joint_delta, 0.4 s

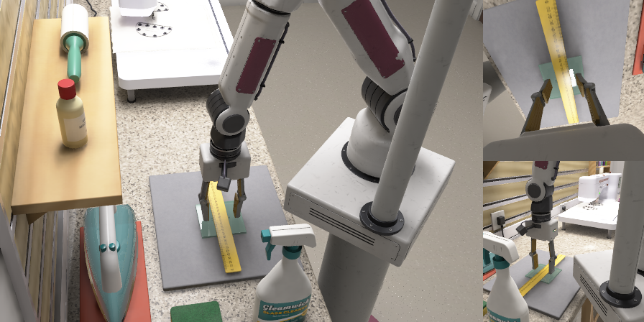R joints -49 30 133 -2 17 96, 262 270 789, 1 -1 -100, 71 71 0, 58. Camera -210 1021 1719, 37 -65 -66, -84 -55 6

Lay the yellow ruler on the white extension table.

R371481472358574761500
